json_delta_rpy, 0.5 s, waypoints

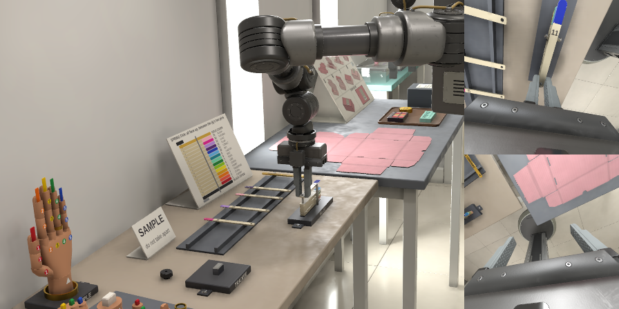R 356 -151 296, 0 0 -100, 0 -100 0, 110. L 395 315 75, 0 0 -100, -97 -24 0, 11. Camera -532 1737 665, 60 -75 -28, -79 -61 -6

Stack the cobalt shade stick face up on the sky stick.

{"right": {"position": {"x": 0.1, "y": 0.0, "z": -0.1}, "rotation": {"roll": 0.0, "pitch": 0.0, "yaw": -0.1}}, "left": {"position": {"x": -0.3, "y": -0.2, "z": -16.6}, "grip": 0.19}}
